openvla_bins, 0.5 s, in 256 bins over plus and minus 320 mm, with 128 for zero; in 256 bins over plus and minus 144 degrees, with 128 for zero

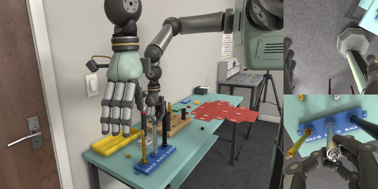R 63 127 884, 5 96 27, 76 -21 61, 12, tips 0 -11 143, 23 12 147, 0 19 147, -23 -9 139. L -29 48 435, 4 97 26, 32 -26 91, 126, tips 0 76 145, 23 -74 147, 0 -74 147, -23 -74 147. Base. Camera 524, -4 -97 -26

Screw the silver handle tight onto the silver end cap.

125 128 128 130 177 141 0 128 128 128 128 128 128 128 128 128 128 128 128 128 128 128 128 128 128 255 128 128 128 128 128 128 128 128 128 128 128 128 128 128 128
